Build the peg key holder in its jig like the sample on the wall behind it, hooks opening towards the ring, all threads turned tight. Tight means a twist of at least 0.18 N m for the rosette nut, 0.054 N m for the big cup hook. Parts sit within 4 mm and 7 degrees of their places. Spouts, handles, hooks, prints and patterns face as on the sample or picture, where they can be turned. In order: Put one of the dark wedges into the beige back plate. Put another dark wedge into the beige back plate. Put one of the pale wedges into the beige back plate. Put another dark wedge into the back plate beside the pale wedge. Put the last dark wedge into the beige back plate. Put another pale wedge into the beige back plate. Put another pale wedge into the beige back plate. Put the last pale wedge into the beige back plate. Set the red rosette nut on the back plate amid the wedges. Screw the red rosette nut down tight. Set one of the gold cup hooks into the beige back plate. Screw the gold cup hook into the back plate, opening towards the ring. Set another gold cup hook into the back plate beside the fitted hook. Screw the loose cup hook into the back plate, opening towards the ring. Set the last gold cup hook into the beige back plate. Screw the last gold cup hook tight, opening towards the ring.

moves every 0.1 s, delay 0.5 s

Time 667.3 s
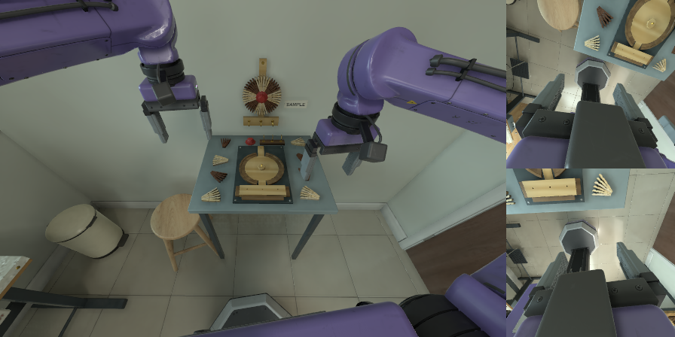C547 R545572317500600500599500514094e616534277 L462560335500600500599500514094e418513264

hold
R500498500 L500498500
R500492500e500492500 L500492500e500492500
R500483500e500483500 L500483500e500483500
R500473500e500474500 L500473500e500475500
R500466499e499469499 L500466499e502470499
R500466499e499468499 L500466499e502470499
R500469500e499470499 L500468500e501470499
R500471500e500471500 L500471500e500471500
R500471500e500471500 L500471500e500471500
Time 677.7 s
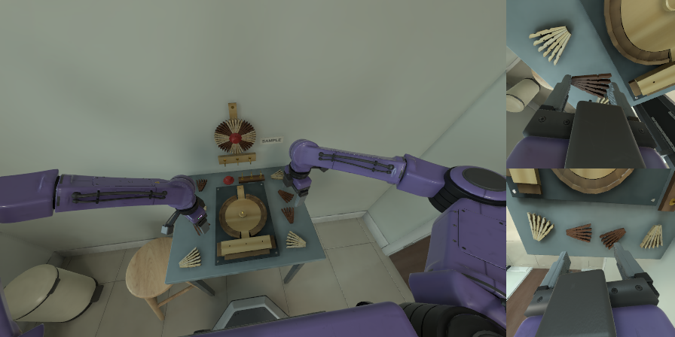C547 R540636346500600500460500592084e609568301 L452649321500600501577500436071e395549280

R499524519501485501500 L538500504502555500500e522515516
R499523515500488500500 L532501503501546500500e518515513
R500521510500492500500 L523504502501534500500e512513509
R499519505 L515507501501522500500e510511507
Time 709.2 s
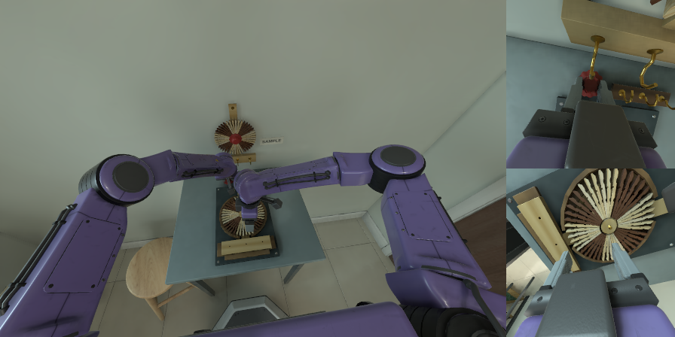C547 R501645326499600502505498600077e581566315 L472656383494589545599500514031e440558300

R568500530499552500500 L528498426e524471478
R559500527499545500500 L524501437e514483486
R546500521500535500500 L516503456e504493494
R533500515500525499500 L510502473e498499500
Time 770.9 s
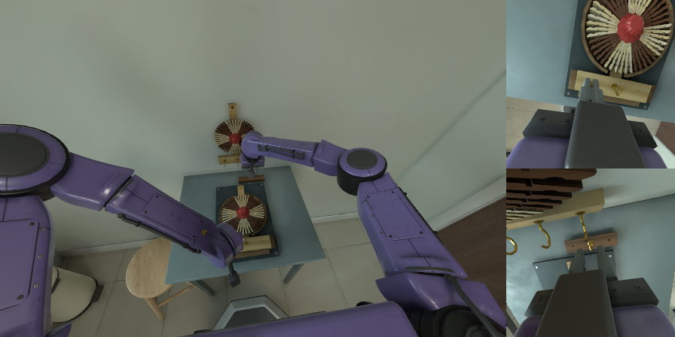C547 R500645384496597525599500514026e564571318 L481648304494593535599500517003e424539291

L499506502
L500506501
L500505500
L500504500
L500504500
hold
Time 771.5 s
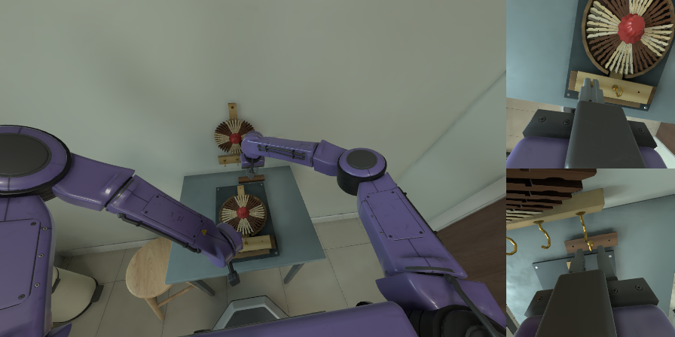C547 R500645384496597525599500514026e564571318 L481648305494593535599500517003e424539291

L500502501500501500500
L500502501500508500500
L500502501500516500500e486505498
L500502501500527500500
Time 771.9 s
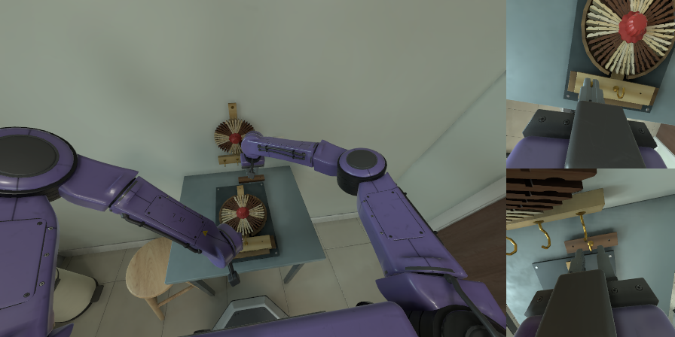C547 R500645384496597525599500514026e564571318 L481650305494593535599500517003e424540292

L500502501500534500500
L500502500500535500500
L500502500500531501500
L500502500500521501500
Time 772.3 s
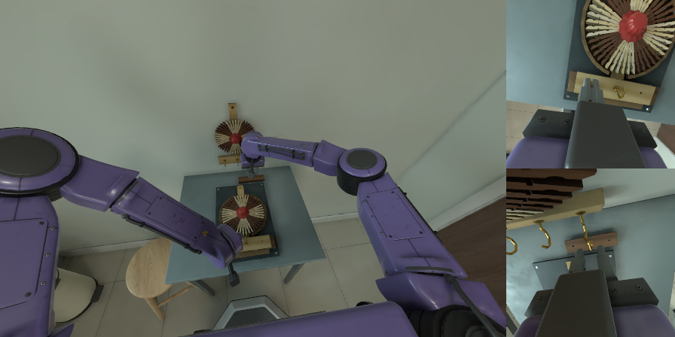C547 R500645384496597525599500514026e564571318 L481650305494593535599500515003e424541292

R500500500
L500502501500505500500
hold
hold
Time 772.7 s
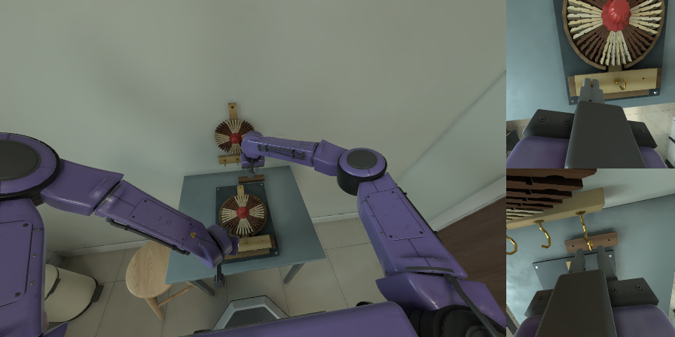C547 R500645384496597525599500514026e564571318 L481650305506593535599500483003e416542290

hold
hold
L500502501500500500535
hold
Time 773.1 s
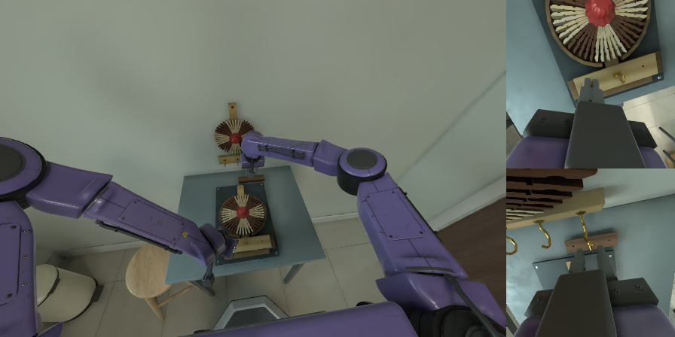C547 R500645384496597525599500514026e564571318 L481650305512593534594500466003e413541288

hold
hold
R500501500 L498499499495500503500e502497500
R500504501 L495498500485500507500
R499509502 L494496501476500509500
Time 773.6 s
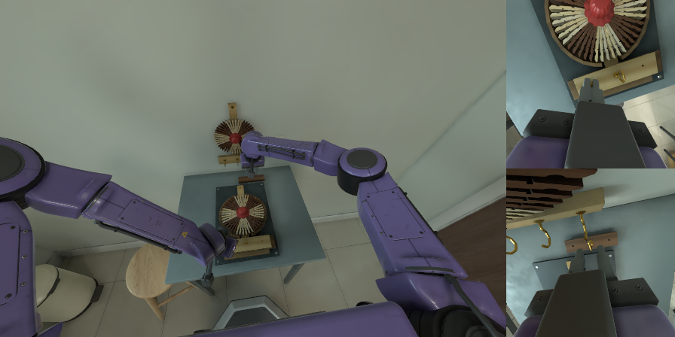C547 R500645384496597525599500514026e564571318 L481650305513593534594500465015e413542288

R499515504 L494495501472500510500e509495501
R499518505 L494495496475499508500
R500520505 L490496487483498504500
R499519504 L485498483491497502500
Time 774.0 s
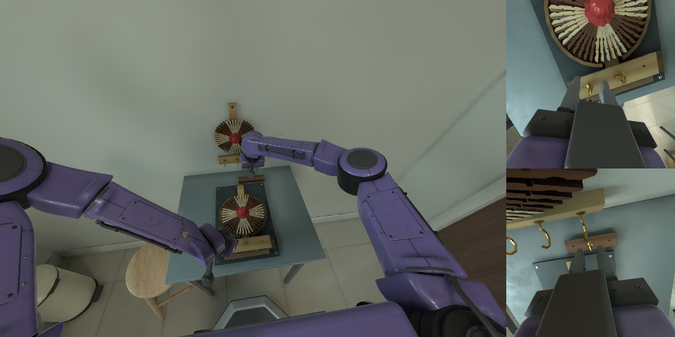C547 R500645384496597525599500514026e564571318 L481651305512594533594500465038e413542288

R499515503 L481500486497497500500
R499510502 L482500496499496500500
L484501508500496500500
R500503501501500500474 L490501518500496501500
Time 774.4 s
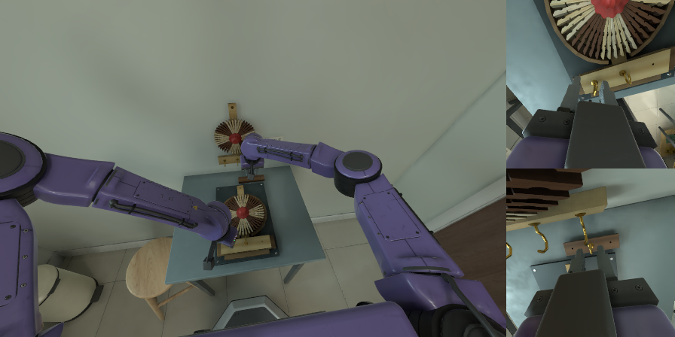C547 R500649385496597525599500514026e562573318 L479650305502600508594501465038e416540288

L497501525500496501500e499508504
R500499500 L506500526500496500500e505508507
R500497500 L514500523500496500500e510507509
R500492500 L517500515500496500500
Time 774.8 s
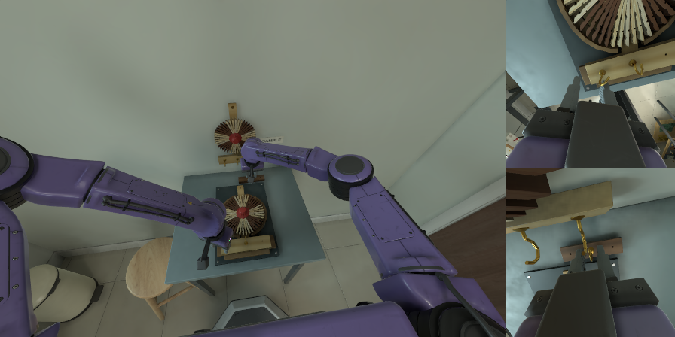C547 R500654386497597525599500514026e560576318 L474649301501600500595500468038e412539287

R500486500 L519500503500496500500
R501481498e508494500 L516500491
R503478494e512489501 L511500480501496500500
R507478485e521486500 L504500474501496500500
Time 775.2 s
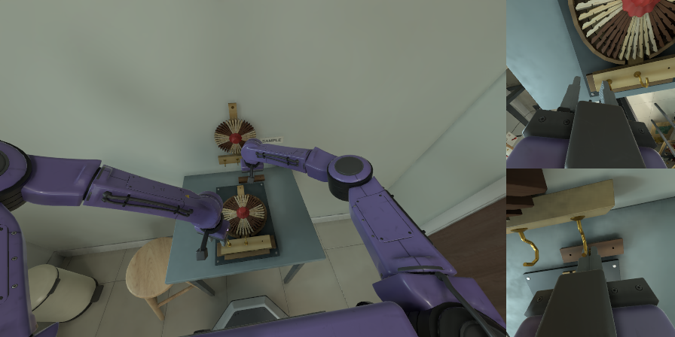C547 R500655386496597526599500514003e560576318 L472650307500600500596500472038e411540287

R511478473 L496500471500496500500
R517480458 L488501473500497500500
R522484445499499500500e550474491 L483500481500497500500
R526490435e552478488 L482501493500496500500
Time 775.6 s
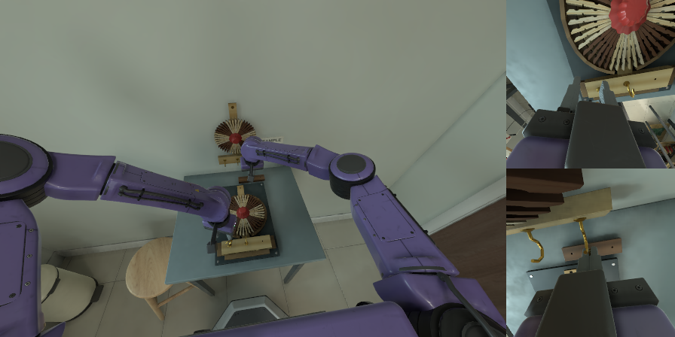C547 R500651386497597526599500514003e561574318 L477650310500600500597500476038e416541289

R530495428e554482484 L483500506499496500500
R531498425499499500500e552484481 L487500517499496500500
R531500424e548485479 L493501524500496500500
R529501428499499500500e542490479 L502501527500496500500
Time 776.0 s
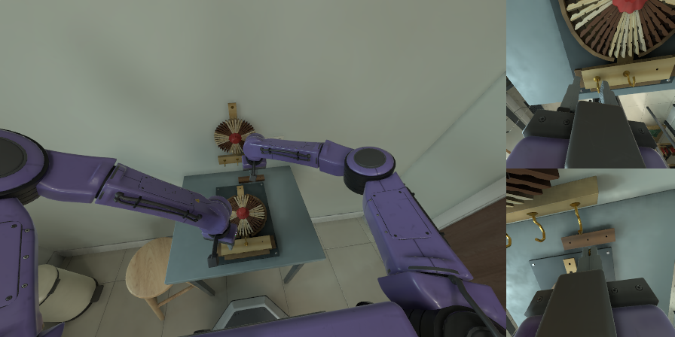C547 R502644379496596527599500514003e570568317 L477650302500600501598500480038e417538288

R526502434e534493481 L510500525500496500500
R522502445e527497484 L515500517500496500500
R517501458 L518500506500496500500
R511501472 L517500494500496500500e514499505
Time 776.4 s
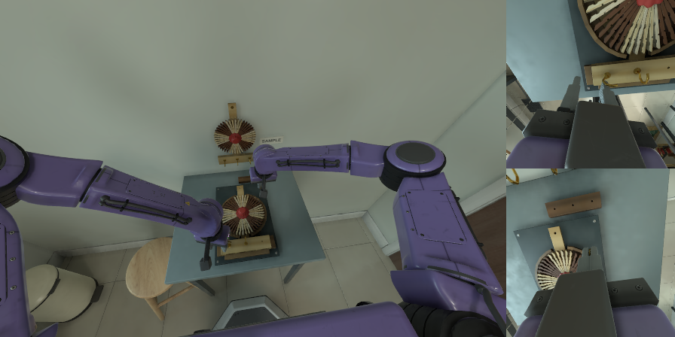C547 R511642359496596526599500515003e587562313 L472650302500600500599500484038e413537286

L514500483501496500500e512496502
L507501475
L499501471500496500500
L492500472
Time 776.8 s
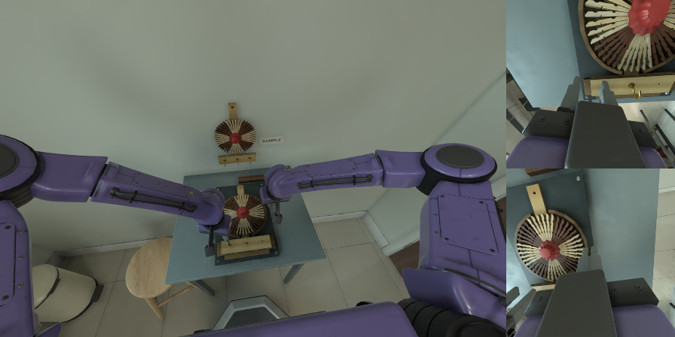C547 R520642337495596526599501516003e599559307 L473650310500600500599500489038e415539288

R500500499 L486500479500496500500
L483500491500496500500
L482501503500496500500
L484501515500496500500
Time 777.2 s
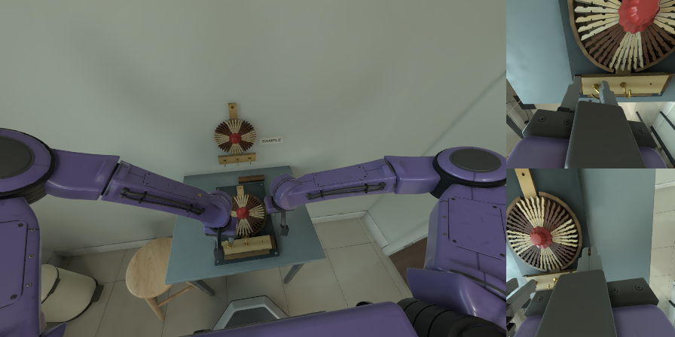C547 R522642331495597526599500516003e602559304 L478650306500600500600500493038e419538289

L490500523500496500500e489508500
L498500527500496500500
L506500526500496500500
L512501519500496500500
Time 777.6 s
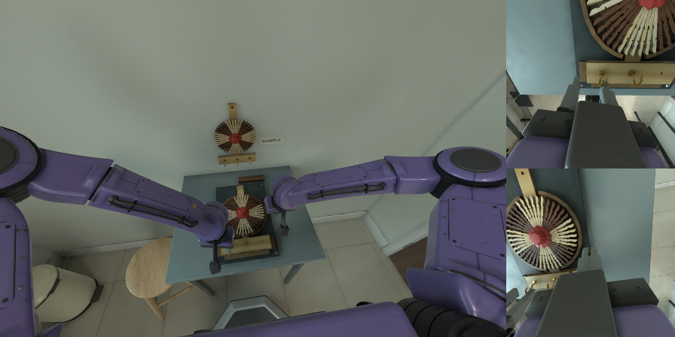C547 R523642331495597526599500516003e602559305 L475650299500600501600500497038e418535287

L517500509500496500500
L518500496500497500500
L516500484500496500500
L511500476500496500500e512492500
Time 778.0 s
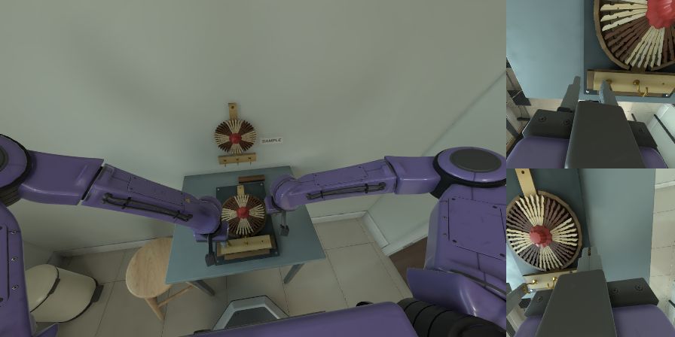C547 R523642331496597526599500516003e603559305 L471650305500600500600500501038e414537286

L504500471500496500500e507491497
L496500472500497500500
L489501478500497500500
L484501489500496500500
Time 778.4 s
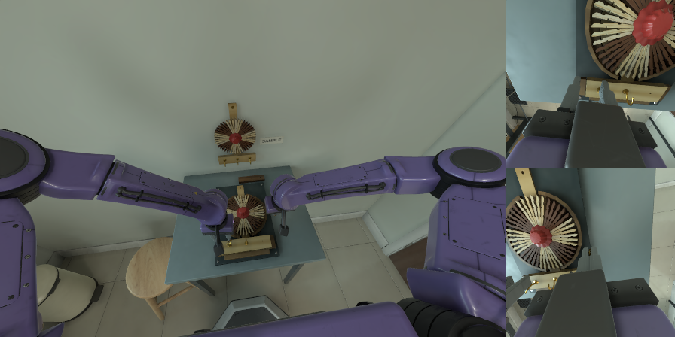C547 R523642330496597525599500516003e603559305 L476651309500600500600500505038e418538288

L482501500500496500500
L483500512500496500500
L487500522500496500500
L494500527500496500500e492509502
